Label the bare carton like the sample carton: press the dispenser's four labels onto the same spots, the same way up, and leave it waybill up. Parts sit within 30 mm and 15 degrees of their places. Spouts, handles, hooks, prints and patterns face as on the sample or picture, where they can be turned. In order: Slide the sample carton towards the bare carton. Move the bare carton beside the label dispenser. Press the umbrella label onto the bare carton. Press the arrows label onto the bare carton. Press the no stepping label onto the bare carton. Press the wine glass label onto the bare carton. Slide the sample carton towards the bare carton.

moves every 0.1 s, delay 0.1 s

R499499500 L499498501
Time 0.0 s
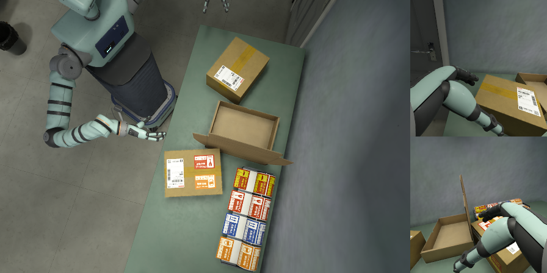C579 R448743311566557549566487426081t513490603i518589604m503590605e338757302 L509742445505564424400500494081t513510603i518411604m503411605e460756534

B500498501
R499498501 L499499500 B502492505
B504485511
B506477516
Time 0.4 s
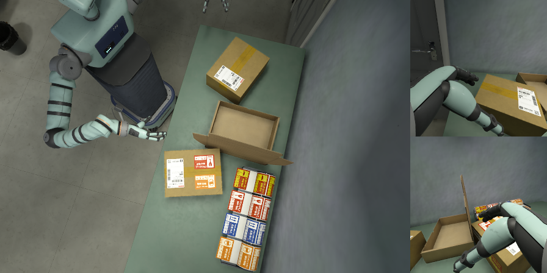C579 R449743311565558550567487427081t513490603i518589604m503590605e339757300 L509743445506564423400500492081t513510603i518411604m503411605e459756533

B507469520
B509462525
B511457529
B513452533
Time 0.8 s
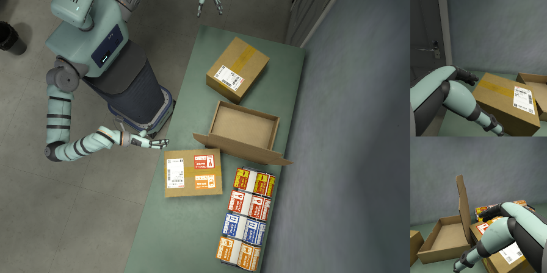C579 R451743301562557554572487432081t513490603i518589604m503590605e342757286 L501742440511564424401500486081t513510603i518411604m503411605e447756526

B514446536
B516442539
B517439542
B517436544
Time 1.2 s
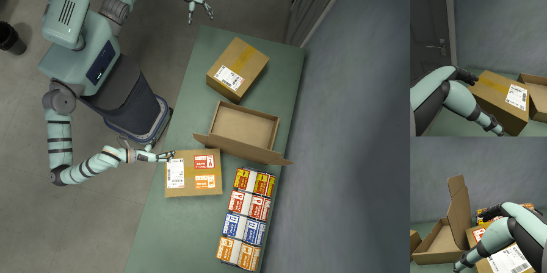C579 R457743290556557560578487439081t513490603i518589604m503590605e350757261 L493742432518564426403500476081t513510603i518411604m503411605e428756511

B518434545
L498498500 B518433545
B518433545
B518434545
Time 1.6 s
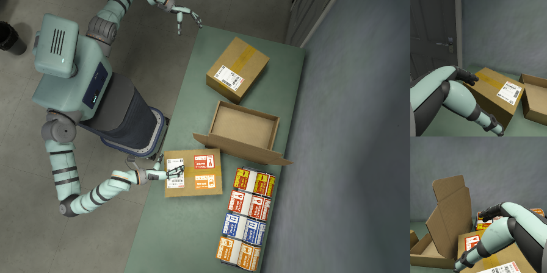C579 R466743272546557568587487452081t513490603i518589604m503590605e364757231 L480742419530564429408500461081t513510603i518411604m503411605e406756490

R499499500 B518435544
B517438542
B516442539
B514446537
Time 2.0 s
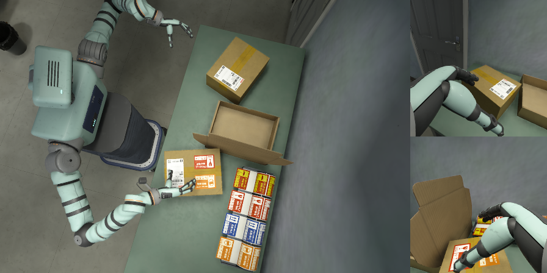C579 R477743258536557574592488464081t513490603i518589604m503590605e381757204 L471742405539564434414500449081t513510603i518411604m503411605e388756466

B513450534
B512456530
B510462526
B507469521
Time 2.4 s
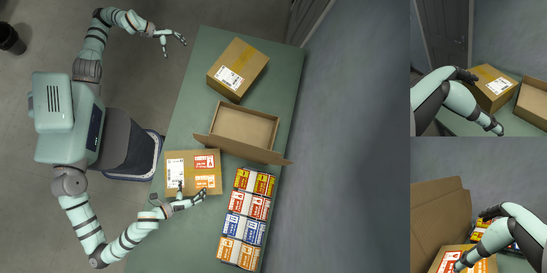C579 R486743249529557577596487474081t513490603i518589604m503590605e397757184 L465742395545564439420500441081t513510603i518411604m503411605e376756446

B506476516
B504483511
B502491506
hold
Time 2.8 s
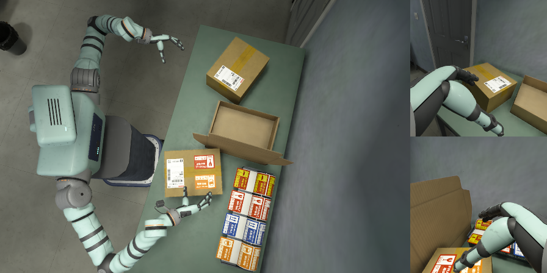C579 R491743245525557578597488478081t513490603i518589604m503590605e406757175 L463742390548564441422500437081t513510603i518411604m503411605e371757435

hold
hold
hold
hold
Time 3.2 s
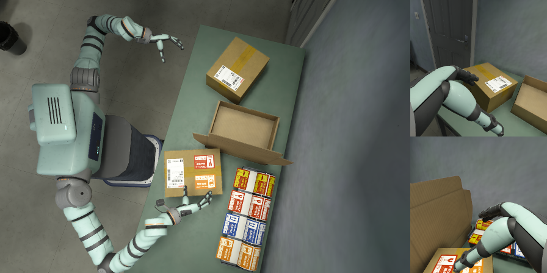C579 R491743246525557578597487478081t513490603i518589604m503590605e407757175 L463742391548564440422500437081t513510603i518411604m503411605e371756435

hold
Re496484495
Re489466489
Re488460490
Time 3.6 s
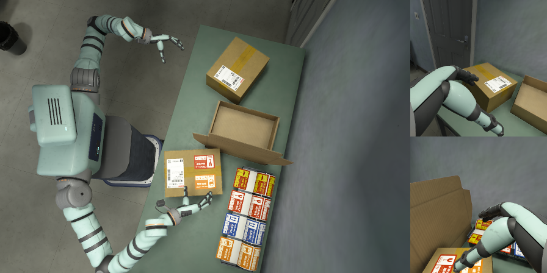C579 R491743246525557578597488478081t513490603i518589604m503590605e406754174 L463742390548564441422500437081t513510603i518411604m503411605e371756435

R498498500e492461495
Re491464496
Re495467500
Re495471501 Le501499500
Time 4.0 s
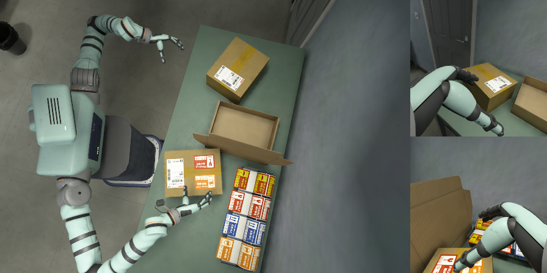C579 R491743246525557578597487478081t513490603i518589604m503590605e401737171 L463742390548564441422500437081t513510603i518411604m503411605e371756435

Re497475503
Re498479503
hold
hold
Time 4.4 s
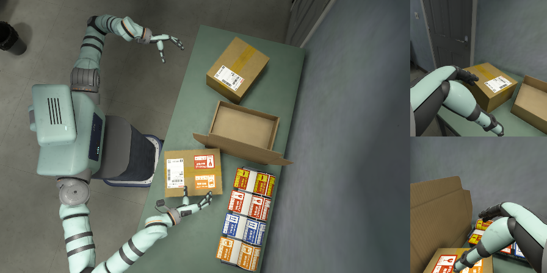C579 R491743246525557578597487478081t513490603i518589604m503590605e399725171 L463742390548564441422500437081t513510603i518411604m503411605e371756435

hold
hold
R501500503499499501500 L511497490502500496500
R504502506498499503500 L525495480503501490500
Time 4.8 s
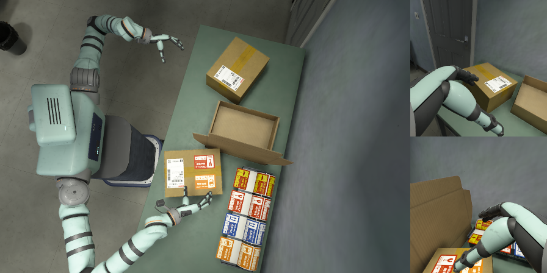C579 R491743246525557578597488478081t513490603i518589604m503590605e399724171 L463742390548564441422500437081t513510603i518411604m503411605e371756435

R507505508497498505500 L535497469505502484500e531496499
R509508510496497506500 L539500459507504479500e541505494
R511510510495498506500 L535504453508508474500
R511510510495498506500 L526509451509512471500
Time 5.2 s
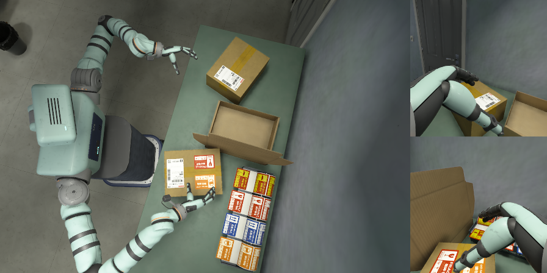C579 R495747250518563576598494482081t513490603i518589604m503590605e405726174 L480742375562555444423527442081t513510603i518411604m503410605e384754434

R509509510495498506500 L515513452510515470500
R508509510495498506500 L507515456510517471500
R508508509495498505500 L500516460511519473500
R508509508495499505500 L496517463512521474500
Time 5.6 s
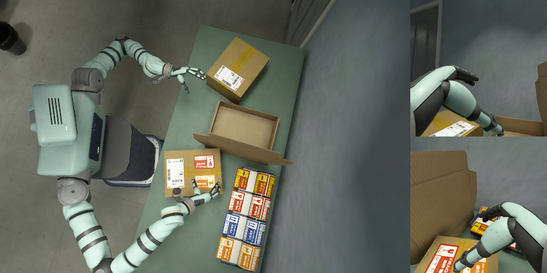C579 R499752254509570571599502485081t513490603i518589604m503590605e414727178 L487748355567537436432566467081t513510603i518411604m503410605e394778424

R508508508495499505500 L493516465512522475500
R508507508495499505500 L490515467513523477500
R507505508495499504500 L488513470515524479500
R507505507495499504500 L487510471516524480500
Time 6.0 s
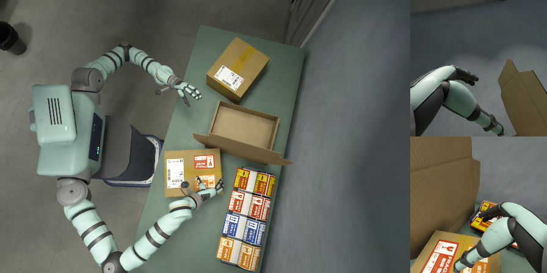C579 R503756258502576565599509487081t513490603i518589604m503590605e421728183 L484755339555529422456590502081t513510603i518411604m503410605e395785418

R507504507496499504500 L486507472517524481500
R506504508496499504500 L486505473518524482500e530475500
R506503507495499504500 L485503473518524483500e532472498
R506502507495499504500 L484502473519523483500
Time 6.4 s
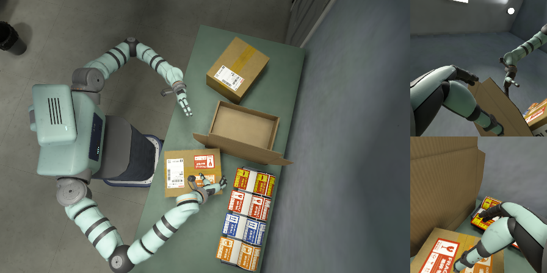C579 R506759261495580560598515488081t513490603i518589604m503590605e427727189 L478759327535538414489593536081t513510603i518411604m503410605e406776420

R505503507496499505500 L484500474521523483500
R505503507496499505500 L484499474522523484500
R505503507496499504500 L484498474523522484500
R505502507496499504500 L483498474523520484500
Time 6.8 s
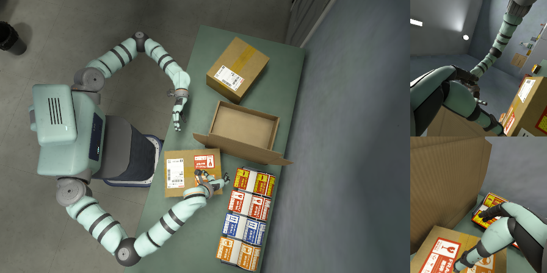C579 R509761264488583554597521488081t513490603i518589604m503590605e433726195 L471761315518558420528575560081t513510603i518411604m503410605e421761417

R504503507495499505500 L483498473524519485500
R504503507495499505500 L483498472525519485500
R503505507495498505500 L483499471525518484500
R503506506496498505500 L483501470525517484500
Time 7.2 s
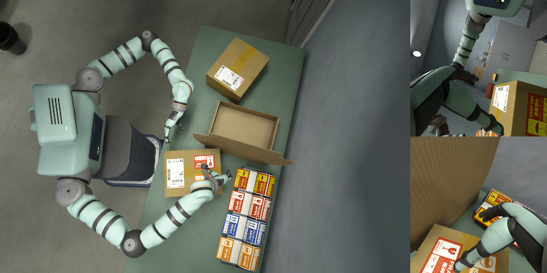C579 R511763267480586548595528489081t513490603i518589604m503590605e437724202 L464762304514580442561540569081t513510603i518411604m503410605e435743407

R503507505496498506500 L484504468525515483500
R502509505495498506500 L484507466526514482500
R500512506495498506500 L485511464526513482500
R499516505495498507500 L486516461525512482500
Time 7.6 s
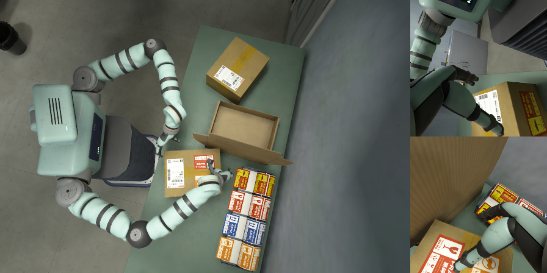C579 R513768269471586541593536490081t513490603i518589604m503590605e442724210 L458766290526592472581495559081t513510603i518411604m503410605e446725386

R499519504495497507500 L488522460523510481500
R498520503495497507500 L490525462520508482500
R497516502496498505500 L493521470515505486500
R497510502498499503500 L496515481509502491500
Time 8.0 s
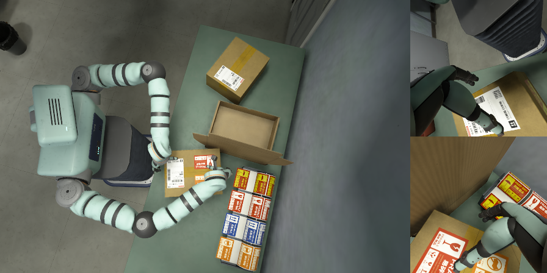C579 R512777271459585533588546490081t513490603i518589604m503590605e445726218 L455776274548588499581456538081t513510603i518411604m503410605e448713355

R498504502 L497507491503501496500
hold
hold
hold
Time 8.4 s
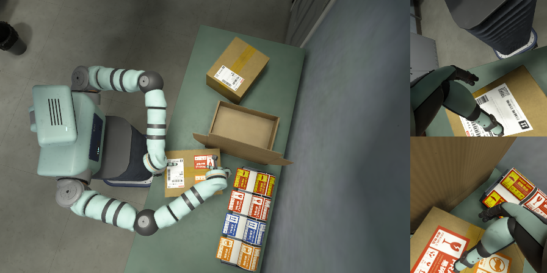C579 R512779271458585532588547490081t513490603i518589604m503590605e446728219 L455779270553585503579449535081t513510603i518411604m503410605e447712344

hold
hold
R498498501 L498498501
R497497501 L498497501
